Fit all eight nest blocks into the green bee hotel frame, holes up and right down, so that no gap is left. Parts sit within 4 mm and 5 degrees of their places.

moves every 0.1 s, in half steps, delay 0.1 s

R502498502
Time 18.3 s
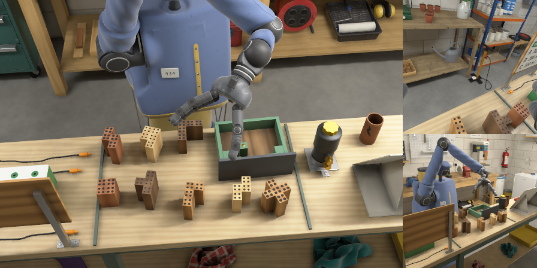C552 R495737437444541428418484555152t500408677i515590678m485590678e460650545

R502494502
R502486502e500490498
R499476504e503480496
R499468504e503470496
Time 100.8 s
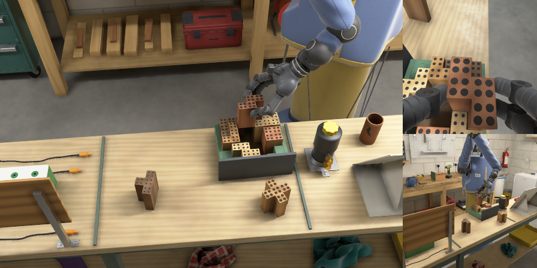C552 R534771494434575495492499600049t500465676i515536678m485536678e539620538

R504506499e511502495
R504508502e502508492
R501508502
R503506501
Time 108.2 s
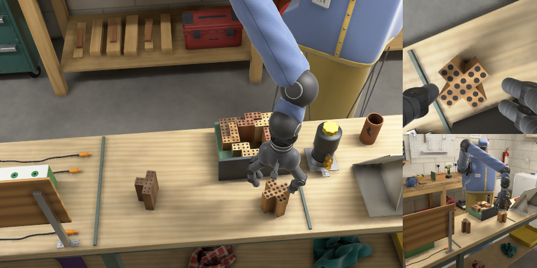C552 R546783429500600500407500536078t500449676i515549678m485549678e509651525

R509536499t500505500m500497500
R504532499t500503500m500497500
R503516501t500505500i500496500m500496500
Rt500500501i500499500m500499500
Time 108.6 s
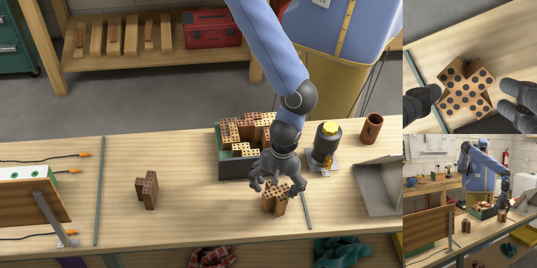C552 R547790428500600501407500536071t500453676i515546678m485547678e509656522

hold
Rt500507500i500493500m500493500
Rt500501499i500499500m500499500
Rt500507499i500495500m500495500
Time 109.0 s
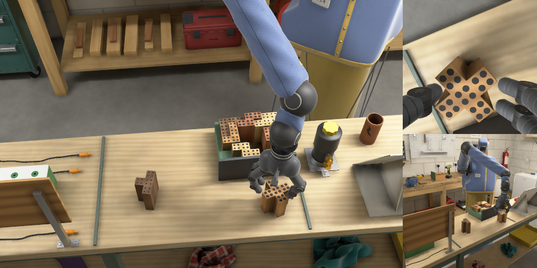C552 R547790428500600500407500536063t500457677i515542678m485543678e509656522

Rt500513498i500490499m500490499
Rt500522495i500483497m500483497
Rt500521495i500483497m500483497
R503494501t500522494i500481496m500482496
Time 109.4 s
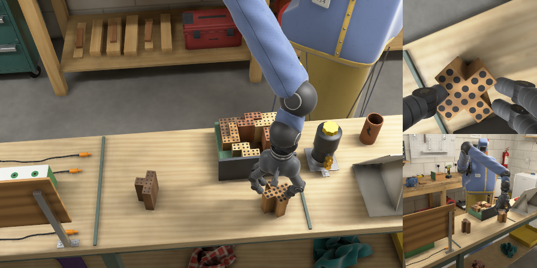C552 R547790428500600500407500536055t500461676i515539678m485539678e509656522

R503488501
R503476501
R503466501
R503466501
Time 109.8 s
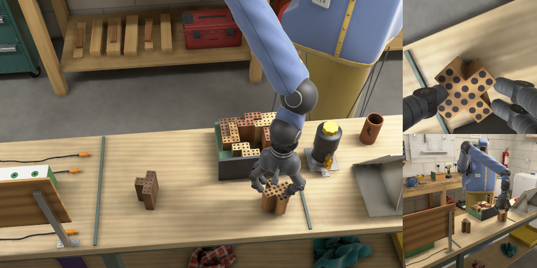C552 R547786428500600500407500536055t500461676i515539678m485539678e509653523

hold
hold
hold
hold
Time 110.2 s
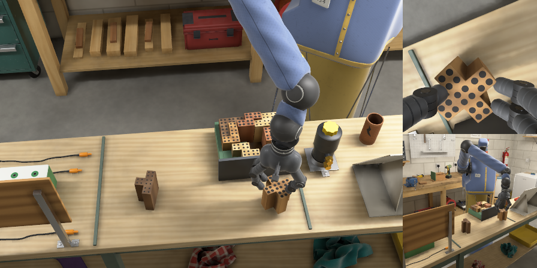C552 R547784428500600500407500536055t500461676i515539678m485539678e509652524

R504472502
R502442503
R501408509500502500500
R500392522500506500500
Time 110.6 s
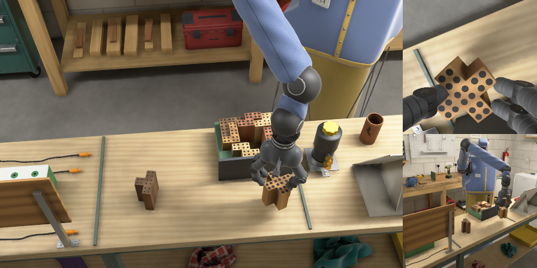C552 R547773429500600500407500537055t500461676i515539678m485539678e510646528

R495400551501512502500
R487420583501518502500e467446570
R484444606500522500500e445456580
R483462619500524500500e434470582
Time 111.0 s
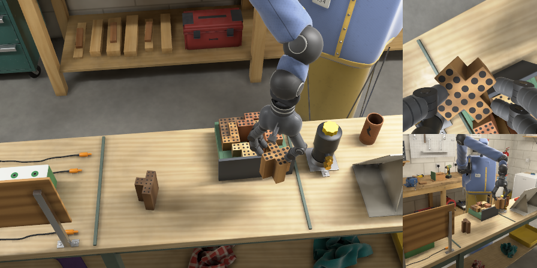C552 R544755445499600499412500548055t500461676i515539678m485539678e502633544

R482472622503526501500e434480582
R485482615503526501500e440488576
R490518583503518501500e452506544
R497550550503510501500
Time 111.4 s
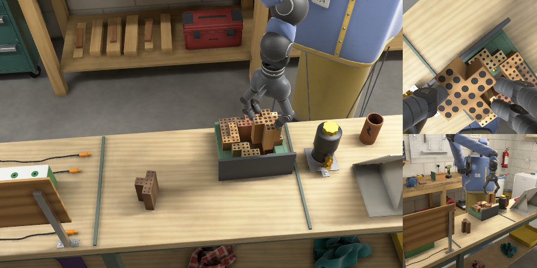C552 R540753469499600499422500562055t500461676i515539678m485539678e489630560

R502562521
R503550505502502499500
R502528503
hold
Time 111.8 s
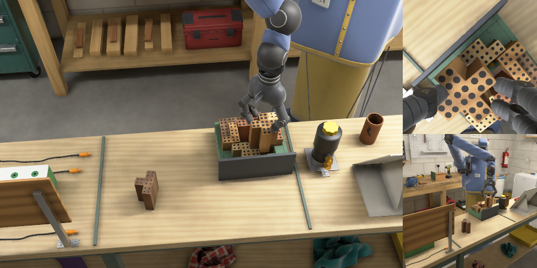C552 R540765471499600500423499564055t500461676i515539678m485539678e485636558

hold
hold
R504500499
R506504501
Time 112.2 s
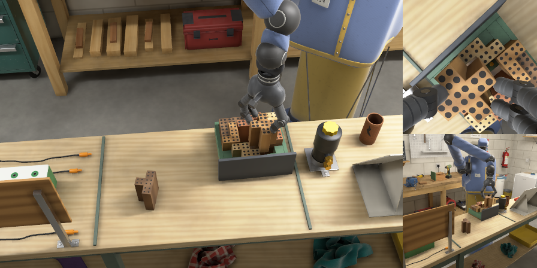C552 R540765472499600500423499564055t500461676i515539678m485539678e485636558

R506504501
R505504504500498500500
R505506504
R504506502
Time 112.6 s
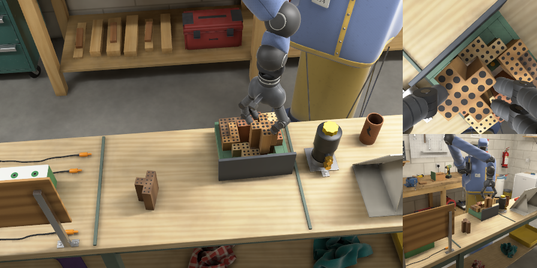C552 R540767472499600500423499564055t500461676i515539678m485539678e485637557

R504506499
R503508501
R503508501
R503506501
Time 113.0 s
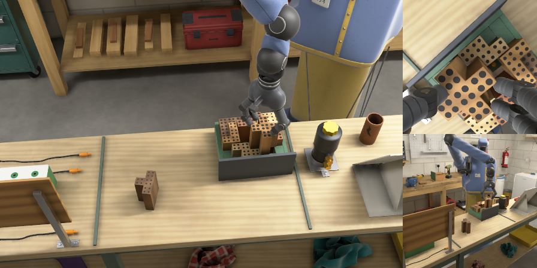C552 R540769472499600500423499564055t500461676i515539678m485539678e484638556

R504506502
R504506502
R503506501
R503508501
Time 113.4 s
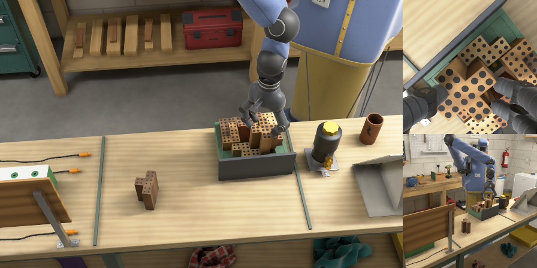C552 R540771472499600500423499564055t500461676i515539678m485539678e484639555

R501508502
R501506502
R504506502
R504506502
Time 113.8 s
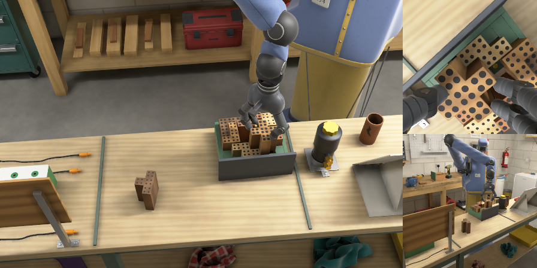C552 R540773472499600500423499564055t500461676i515539678m485539678e483641554

R503506501e499506496
R503506501e499506496
R503506501e497508495
R503506501e496508493
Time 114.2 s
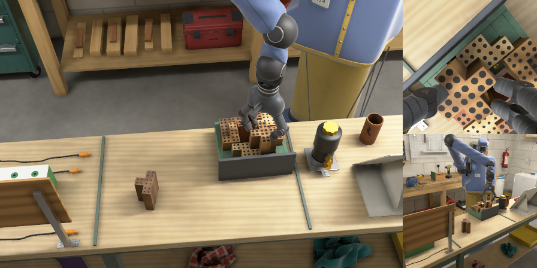C552 R540776472499600500423499564055t500461676i515539678m485539678e483642553

R503506501e497508495
Re498508497
hold
R504496499
